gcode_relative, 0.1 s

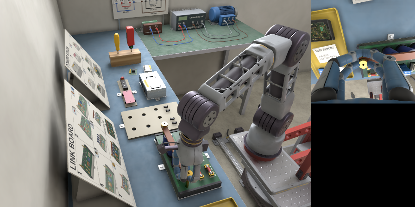R 830 201 98, 7 0 -100, -11 -99 0, 0, tips 18 -7 140, 18 3 138, -18 16 145, -18 -16 145. Base. Camera 1037 592 715, -23 -75 -62, -96 29 0

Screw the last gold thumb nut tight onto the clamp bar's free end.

G91 G1 X-1.7 Y-3.2 Z0.0 A0.1 B0.0 C-11.7 S0.0
M100 (thumb) 0.0 -6.6 3.6
M100 (index) 0.0 8.0 5.4
M100 (middle) 0.0 8.1 6.5
M100 (ring) 0.0 -7.9 6.5
